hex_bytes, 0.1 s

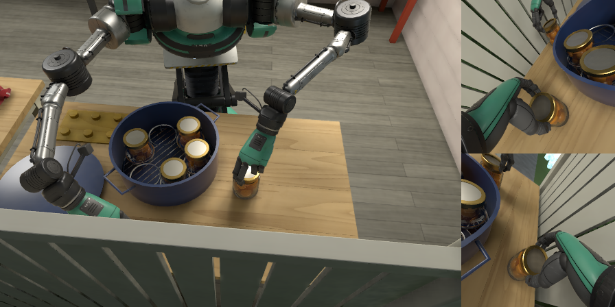R -268 746 317, 1 100 0, 92 -1 -39, 68, tips 15 6 125, 24 89 125, 6 89 125, -10 42 56, -22 42 51. L 63 745 492, 0 100 1, 54 0 84, 68, tips 15 -5 124, 23 -88 125, 6 -88 125, -10 -43 56, -22 -42 51. Base. Camera 854, 2 81 59, 100 -2 0

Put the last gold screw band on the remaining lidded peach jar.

8008008008008008007078008008008008008008008008008008008008008008007FE801805800800800723800800800800800800800800800800800800800800800800800800
